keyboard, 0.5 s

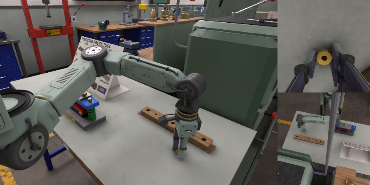R 155 462 444, 0 100 0, -1 0 100, 24. Base. Camera 485, 1 47 88, 100 -2 0

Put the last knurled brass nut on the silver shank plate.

> a10 r24 w6 q4 x22
